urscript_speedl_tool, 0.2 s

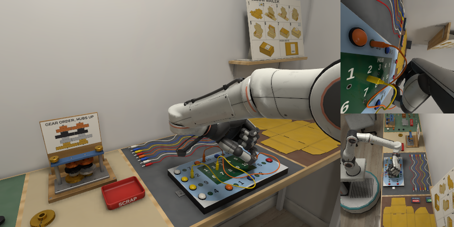R 276 358 591, 76 54 -37, 44 -1 90, 0, tips 25 54 155, 26 78 157, 9 62 94, -14 59 84, -31 58 76. Base. Camera 419, -1 31 95, 100 3 0

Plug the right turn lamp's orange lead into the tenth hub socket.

speedl(in_tool([0.013, 0.004, -0.008, -0.01, -0.10, 0.01]), a=5)
rq_move(255)
set_thumb([0.000, 0.000, 0.000])
set_index([0.000, 0.000, 0.000])
set_middle([0.000, 0.000, 0.000])
set_ring([0.000, 0.000, 0.000])
set_little([0.000, 0.000, 0.000])
set_base([0.000, 0.000, 0.00])
